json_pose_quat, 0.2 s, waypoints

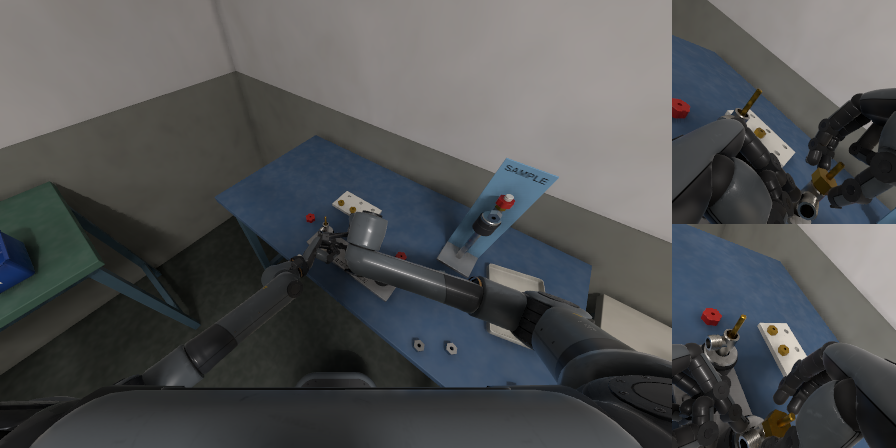R 514 -58 124, 1 0 -100, 100 -8 1, 32, tips 17 22 123, 26 71 125, 6 71 125, -13 40 62. L 504 -22 85, 9 -96 -25, -100 -9 0, 0, tips 23 -43 81, 23 -47 124, 6 -44 75, -13 -40 67. Base. Head 0 52. Camera 125 0 695, 62 0 -79, 0 -100 0
{"right": {"position": [0.514, -0.058, 0.124], "rotation": [0.001, 0.734, 0.679, 0.003], "gripper": 0.032, "thumb": [0.017, 0.022, 0.123], "index": [0.026, 0.071, 0.125], "middle": [0.006, 0.071, 0.125], "ring": [-0.013, 0.040, 0.062]}, "left": {"position": [0.504, -0.022, 0.085], "rotation": [0.412, 0.585, -0.534, 0.450], "gripper": 0.000, "thumb": [0.023, -0.043, 0.081], "index": [0.023, -0.047, 0.124], "middle": [0.006, -0.044, 0.075], "ring": [-0.013, -0.040, 0.067]}, "base": [0.000, 0.000, 0.000], "head": [0.000, 0.907]}

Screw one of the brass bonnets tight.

{"right": {"position": [0.513, -0.058, 0.124], "gripper": 0.033, "index": [0.025, 0.070, 0.125], "middle": [0.006, 0.072, 0.125], "ring": [-0.013, 0.040, 0.066]}, "left": {"thumb": [0.023, -0.044, 0.080], "index": [0.023, -0.048, 0.124]}}
